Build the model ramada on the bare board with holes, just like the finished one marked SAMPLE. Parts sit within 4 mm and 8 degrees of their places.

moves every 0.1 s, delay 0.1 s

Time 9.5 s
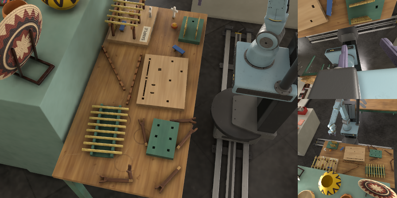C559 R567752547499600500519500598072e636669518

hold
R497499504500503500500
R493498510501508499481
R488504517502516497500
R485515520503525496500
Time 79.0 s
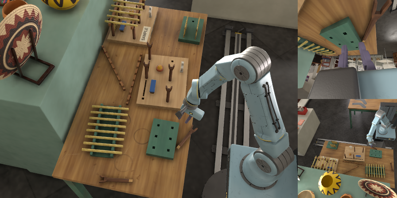C559 R540805406463589473584519449026e586687397

R513520479470505509500
R509521484473504508500
R505520492481503505500
R503515496490502503500
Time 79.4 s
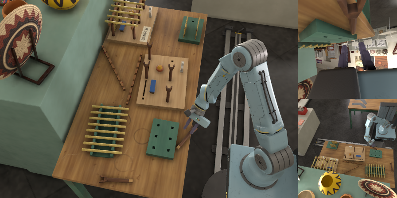C559 R545813397450564442578505438026e592702419

R502508498496500501500
hold
hold
hold
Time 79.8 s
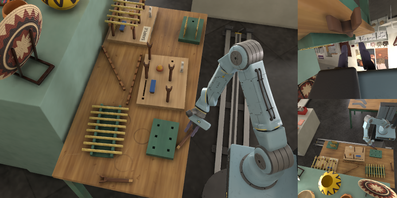C559 R546817396448557437577501437026e593709425

R500510500
R500520500
R501520500
R502513499
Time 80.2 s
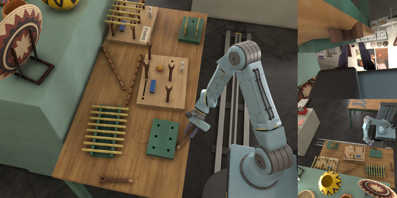C559 R546822396448557437577501437026e592713428

R501507499
hold
hold
R500500500500500500474
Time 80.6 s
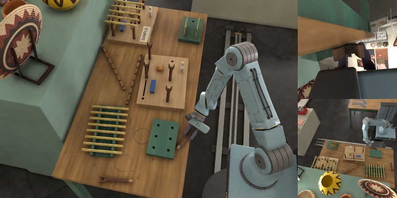C559 R547826396448557437577501437026e591717430

hold
hold
hold
hold
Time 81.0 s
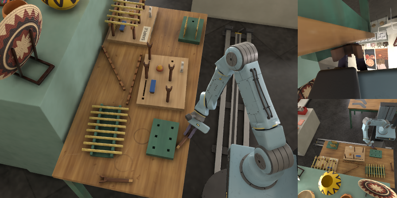C559 R547826396448557437577501437015e591717430

hold
R500487499
R499473500501500500500
R494466505507499498500
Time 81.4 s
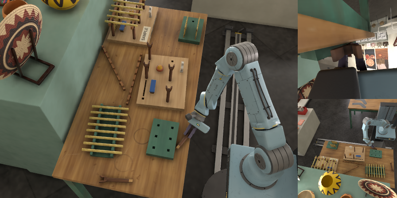C559 R547823396448557437577501437015e592715429

R486467513515498496500
R476471521524497494500
R468476529530495492500
R463481534531494490500e474475450
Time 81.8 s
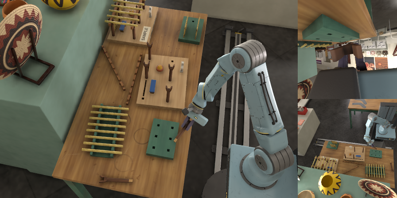C559 R541809401453572450579510440015e589696411

R461485536531494489500e474486459
R461488537530494489500e470495465
R461489537530493488500e464502465
R461490537530493487500e459508464
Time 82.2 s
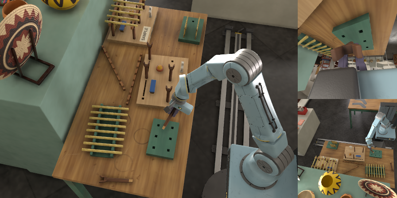C559 R525802416469594484587521455015e577689393

R461490536529493486500e456514465
R462490536528493485500e454521467
R462489537528493484500
R463492536527493484500
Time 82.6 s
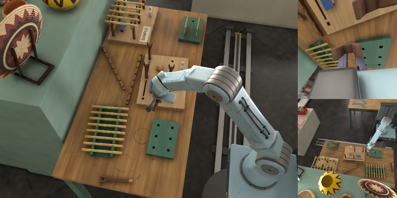C559 R508797432489597522595517474015e559695378

R466496532524494485500
R473503525518496488500
R483510516511497492500
R492512508505499496500
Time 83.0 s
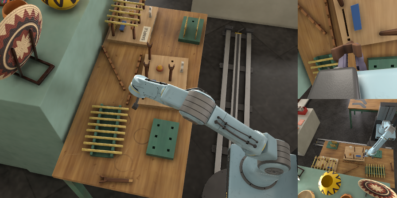C559 R494795445505585553599503486015e541711368

hold
hold
hold
hold
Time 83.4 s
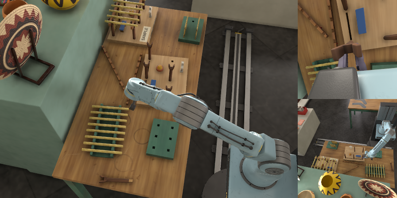C559 R492798447507582556599501487015e537716367

hold
R500501501
hold
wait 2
R501503500
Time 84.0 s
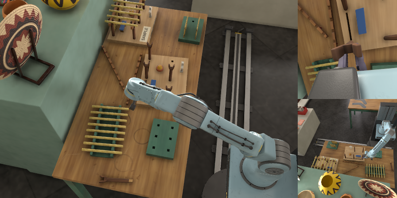C559 R492798447507582556599500487015e537716367

R501507499
R500508499
R500507500
R500507500
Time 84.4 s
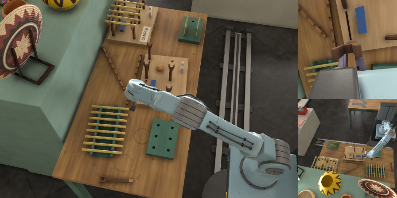C559 R492800447507582557599500487015e537717367

hold
hold
R500504500
R500501500
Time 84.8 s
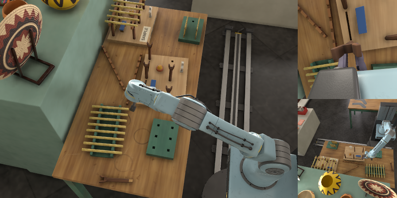C559 R492800447507582557599500487015e536717367

R500498500
R501496500
hold
R500499500
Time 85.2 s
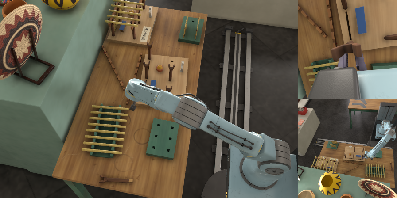C559 R492799447507582556599501487015e537717367

hold
hold
R500502500500499500500
R499505499499499500500
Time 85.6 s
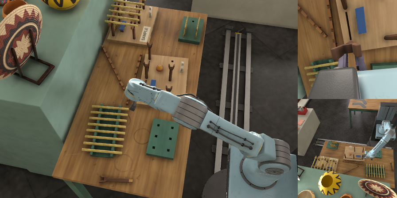C559 R492799447507582556599500487015e537716367

R500506499
R500506500
R500507500
R500508500
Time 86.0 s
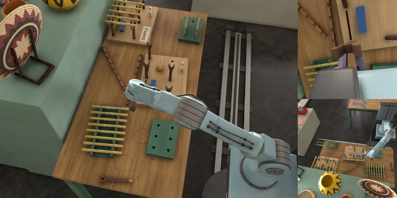C559 R492800447507582556599500488015e537717367

hold
hold
R500505500
R500502500
R500499500
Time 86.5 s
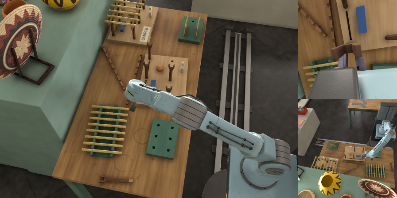C559 R492800446507582557599500488015e537717367

R500497500
hold
R500498500
hold
